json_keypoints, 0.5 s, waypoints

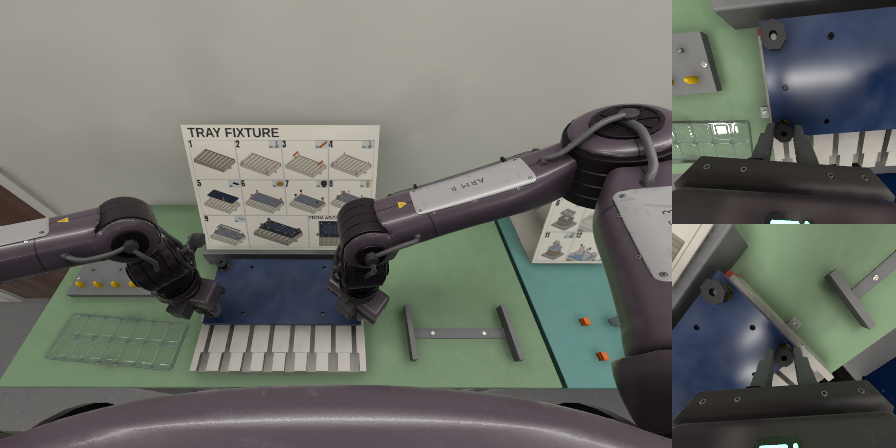R 327 -38 82, 0 0 -100, -63 -78 0, 26. L 328 278 82, -1 0 -100, -18 -98 0, 27. Base. Head 0 54. Camera 128 3 674, 58 0 -81, 0 -100 0
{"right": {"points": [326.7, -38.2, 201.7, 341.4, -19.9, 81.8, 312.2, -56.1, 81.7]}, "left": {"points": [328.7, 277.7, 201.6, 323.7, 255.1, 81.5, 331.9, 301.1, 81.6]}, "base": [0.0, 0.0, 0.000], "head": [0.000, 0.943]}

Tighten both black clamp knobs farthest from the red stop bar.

{"right": {"points": [327.2, -38.2, 200.7, 336.4, -40.9, 80.7, 317.1, -35.3, 80.7]}, "left": {"points": [329.4, 278.5, 201.6, 318.5, 276.0, 81.6, 338.3, 280.3, 81.5]}}
